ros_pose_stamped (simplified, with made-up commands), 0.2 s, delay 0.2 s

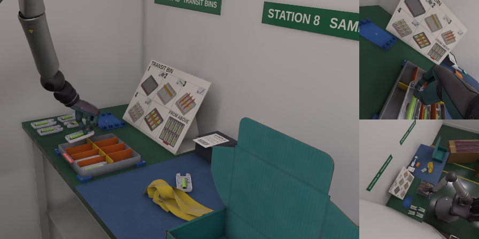R 534 17 89, 1 0 -100, 99 -13 1, 0, tips 15 37 124, 17 51 124, 7 45 64, -10 41 57, -22 41 52. Base. Camera 36 -1185 651, 56 74 -37, 81 -59 5
pose: {position: {x: 0.5344, y: 0.0175, z: 0.0889}, orientation: {x: 0.751, y: 0.660, z: 0.003, w: 0.001}}
gripper: {position: 0.0000}
thumb: {thumb_x: 0.0150, thumb_y: 0.0373, thumb_z: 0.1235}
index: {index_x: 0.0172, index_y: 0.0507, index_z: 0.1244}
middle: {middle_x: 0.0067, middle_y: 0.0448, middle_z: 0.0637}
ring: {ring_x: -0.0100, ring_y: 0.0414, ring_z: 0.0572}
little: {little_x: -0.0218, little_y: 0.0412, little_z: 0.0518}
base: {forward: 0.0000, left: 0.0000, turn_left: 0.000}

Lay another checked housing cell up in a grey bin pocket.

pose: {position: {x: 0.5224, y: -0.0194, z: 0.0763}, orientation: {x: 0.753, y: 0.657, z: 0.006, w: 0.001}}
thumb: {thumb_x: 0.0158, thumb_y: 0.0425, thumb_z: 0.1219}
index: {index_x: 0.0176, index_y: 0.0469, index_z: 0.1232}
ring: {ring_x: -0.0105, ring_y: 0.0409, ring_z: 0.0575}
little: {little_x: -0.0214, little_y: 0.0412, little_z: 0.0517}
